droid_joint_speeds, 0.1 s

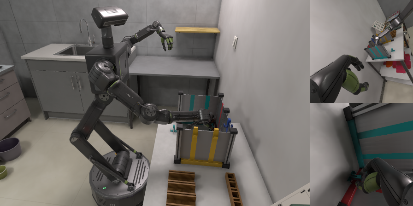R joints 55 18 -53 48 93 -50 -113, 659 -93 44, 60 13 -79, -21 98 0, 7, tips 15 30 124, 15 62 126, 7 43 74, -10 40 66, -21 39 60. L joints 121 104 -91 103 131 -79 -44, 341 426 387, 22 -26 -94, -60 72 -35, 44, tips 15 -17 124, 23 -76 125, 6 -76 125, -10 -40 66, -21 -39 60. Torso joints 442. Base. Camera 427 -1115 793, -10 86 -50, 99 12 0

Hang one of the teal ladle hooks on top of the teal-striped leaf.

[0.00, 0.00, 0.00, 0.00, 0.00, 0.00, 0.00, 0.99, 0.009, 0.019, 0.000, 0.010, -0.029, 0.001, 0.000, 0.000, 0.000, 0.000, 0.000, 0.000, 0.000, 0.000, 0.000, 0.00, 0.00, 0.00, 0.00, 0.00, 0.00, 0.00, 0.53, 0.000, 0.000, 0.000, 0.000, 0.000, 0.000, 0.000, 0.000, 0.000, 0.000, 0.000, 0.000, 0.000, 0.000, 0.000, 0.000, 0.000, 0.000, 0.00]
